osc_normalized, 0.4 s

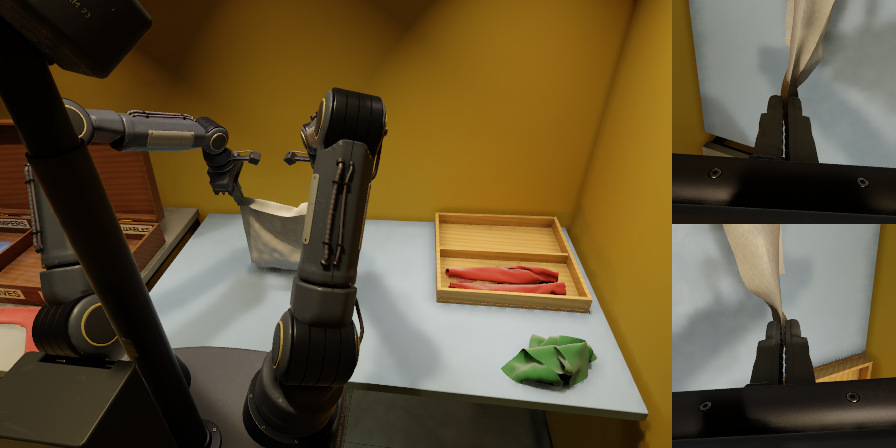R 584 -135 1059, 34 0 -94, 94 -1 34, 2. L 586 125 1060, 35 0 -94, -94 1 -35, 2. Base. Camera -360 -339 1634, 81 17 -56, 16 -98 -7

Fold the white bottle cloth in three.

[-0.222, 0.001, -0.225, 0.000, 0.000, 0.000, 1.00, -0.221, -0.001, -0.228, 0.000, 0.000, 0.000, 1.00, 0.000, 0.000, 0.000]
